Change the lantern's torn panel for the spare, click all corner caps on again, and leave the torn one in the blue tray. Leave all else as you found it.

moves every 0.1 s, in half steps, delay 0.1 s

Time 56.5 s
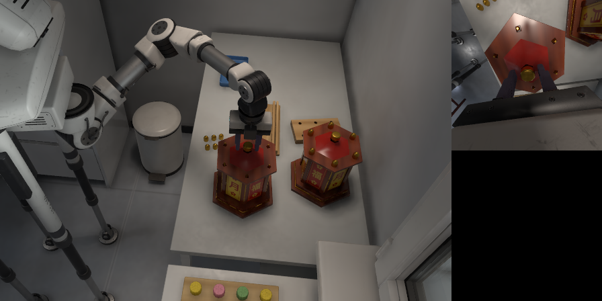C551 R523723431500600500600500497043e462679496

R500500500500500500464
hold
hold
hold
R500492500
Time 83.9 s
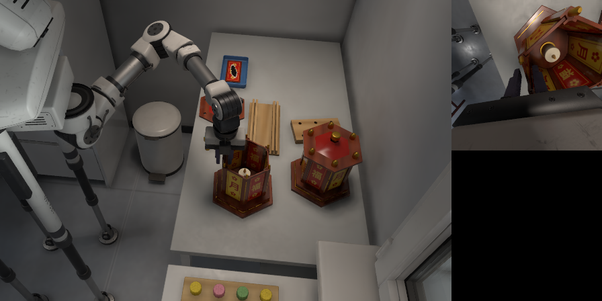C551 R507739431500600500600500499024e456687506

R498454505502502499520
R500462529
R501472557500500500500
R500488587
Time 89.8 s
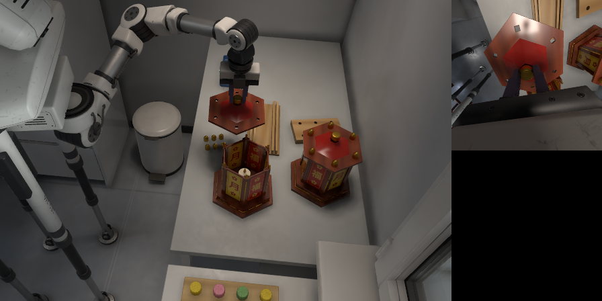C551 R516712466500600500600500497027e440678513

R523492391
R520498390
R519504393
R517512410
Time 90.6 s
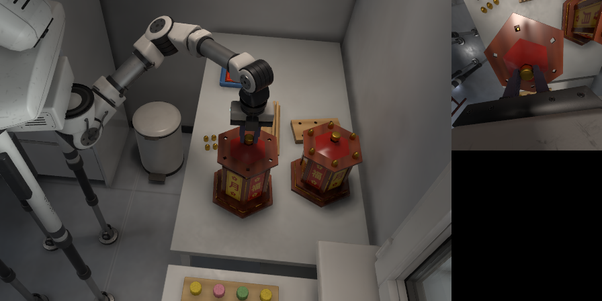C551 R523715431500600500600500497027e462676494

hold
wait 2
R498502501
R497508499
R499514498
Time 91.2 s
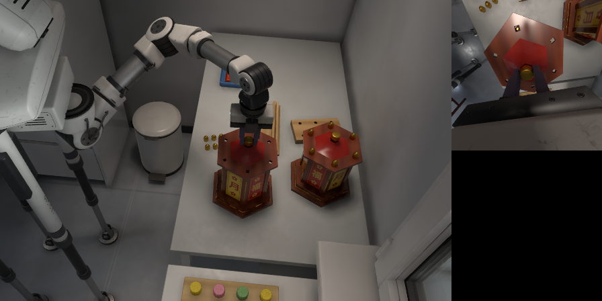C551 R523717431501600500600499497027e462677495

R500514500
hold
hold
hold
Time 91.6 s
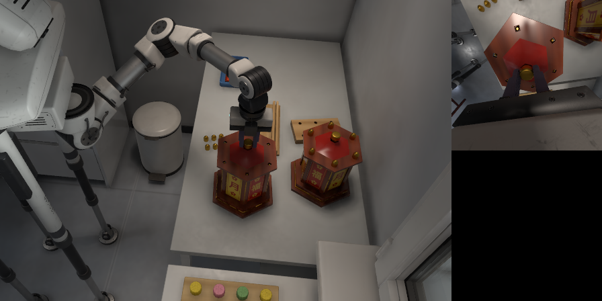C551 R523720431500600500600500497027e462678496

R500508500
R500518500
R500518500
R499512498501500502517
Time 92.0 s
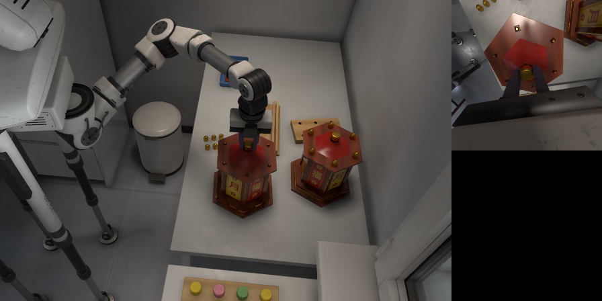C551 R523722431500600500600500497027e462679496

hold
hold
hold
hold
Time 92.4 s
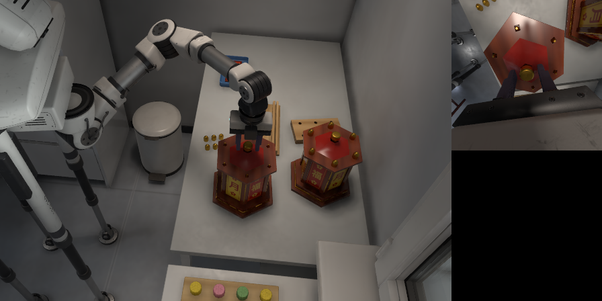C551 R523723431500600500600500497043e463680496

R500500500
hold
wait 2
R500476500
R500456504500502500486
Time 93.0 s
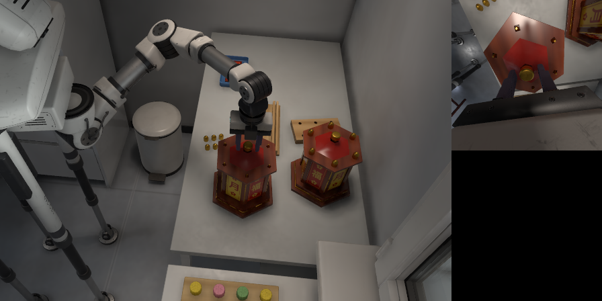C551 R523723431500600500600500497044e463680496

R493452517499512498500
R488466535500522500500
R483486553500532500500
R478504564500536500500
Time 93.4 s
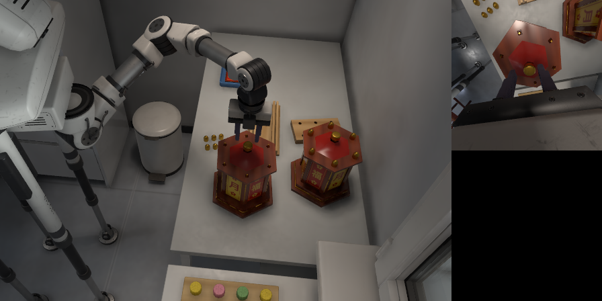C551 R522715433500600500600500492044e460677497

R477516567500536500500
R476522565500536500500
R477532562500536500500
R478536560500536500500
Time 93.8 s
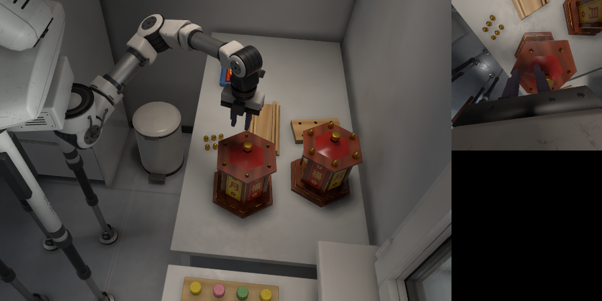C551 R517717448500600500593500463030e453683507

R480540556500536500500e462528536
R481546553500536500500e453508532
R482550551501538502500e457514530
R482552546500538500500e465530528
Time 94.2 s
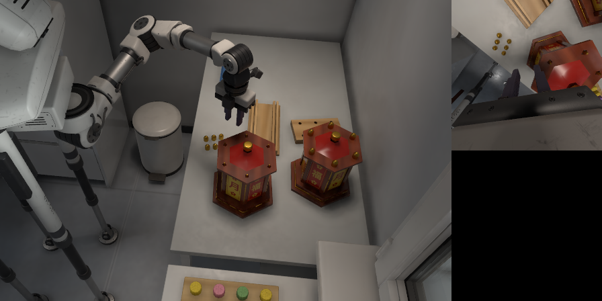C551 R513724459500600500582499443030e444688515

R485558543500536500500
R485562538502536499500
R487562533502536499500
R490564529500536500500
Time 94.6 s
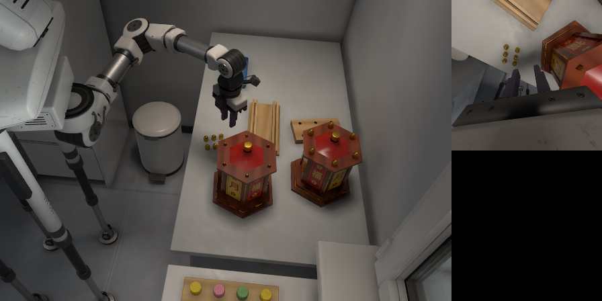C551 R509738469500600500561500421030e437696521

R492568524500536500500
R493570521500536500500
R494570516500536500500
R496570511500536500500
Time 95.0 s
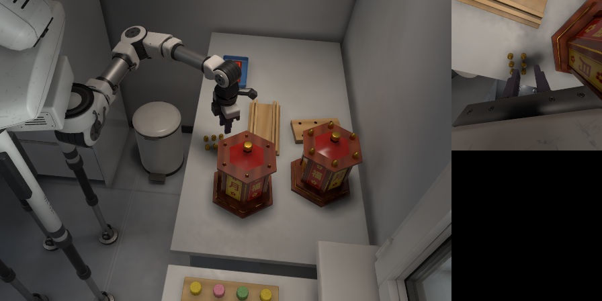C551 R507752475500600500538500408030e433706524

R498566505502526499500
R497556504502514499500
R498540501500506500500
R500526500
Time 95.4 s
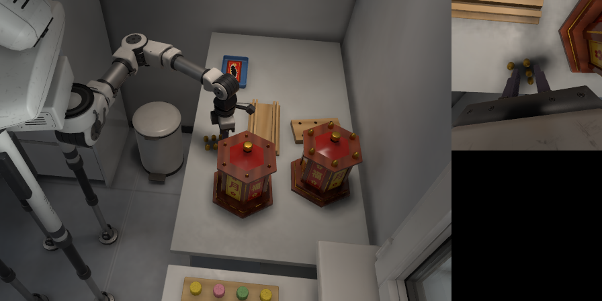C551 R507766476500600500520500402030e431713525

hold
R500504500
hold
hold
hold
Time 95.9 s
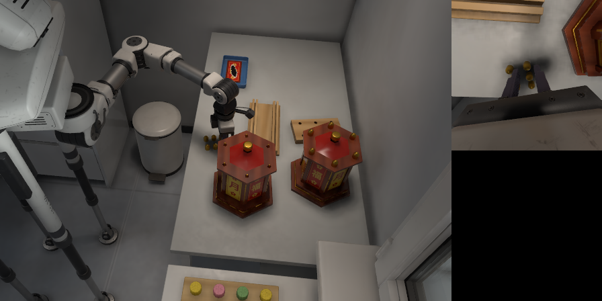C551 R506769477500600500519500402030e431715525

R500518500
R500536500
R499538498
R500526500
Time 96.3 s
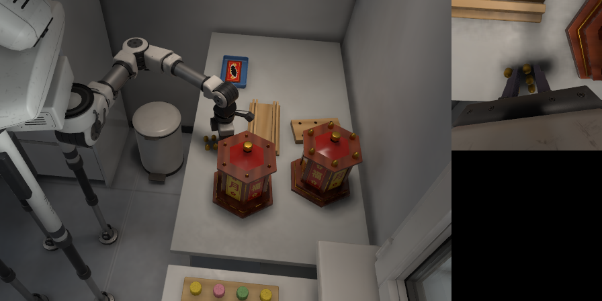C551 R506774477500600500519500402030e431717525

R500512500
hold
hold
R500500500500500500470
hold
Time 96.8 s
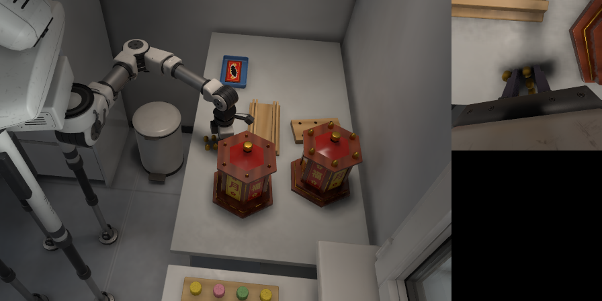C551 R506776477500600500519500402030e431718525

hold
hold
hold
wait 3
R500476500
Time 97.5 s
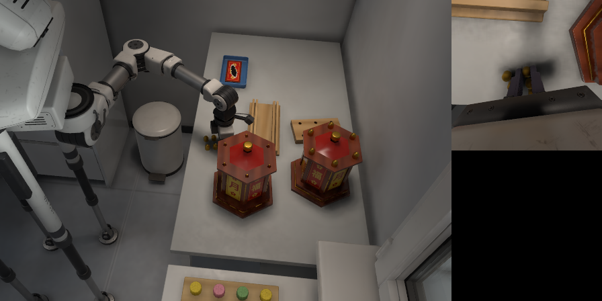C551 R506776477500600500519500402017e431718525

R500452500
R499430498500504500500
R498418496500510500500
R500406491500512500500e507462497
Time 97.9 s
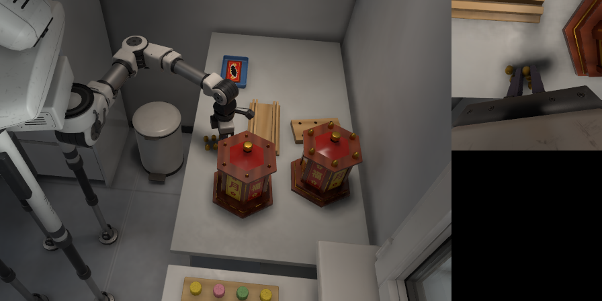C551 R506768476500600500518500402017e431714525

R501400484500514500500e515456490
R501398475500514500500e518444487
R501400464500514500500e514420482
R501402455500514500500e519416475
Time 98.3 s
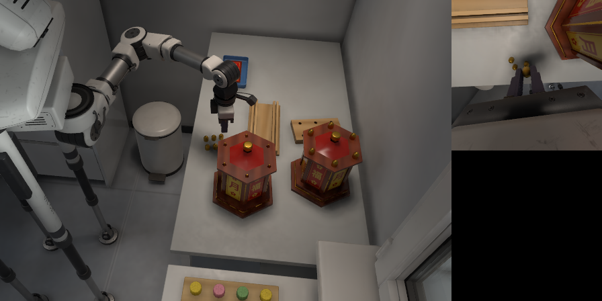C551 R506747473500600500509500400017e433704524

R501408446500514500500e528432471
R501416437500514500500
R501424428500514500500
R500434418500514500500
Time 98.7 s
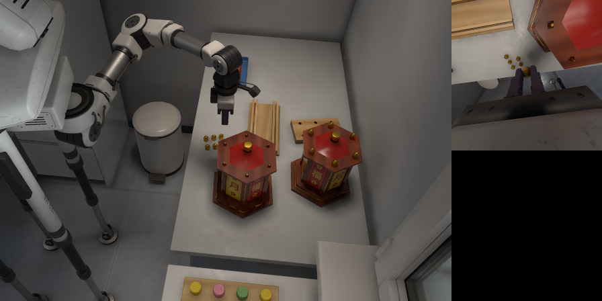C551 R507728462500600500498500400017e438689518

R500448413499514503500
R501474424498510501500
R499498443500506500500
R499516470
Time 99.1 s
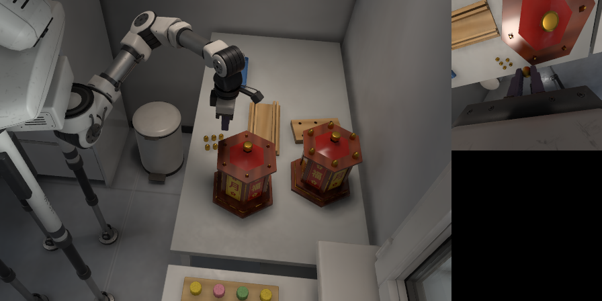C551 R507717445500600500489500401017e448682510

R499522489
R502518499
hold
R500500500
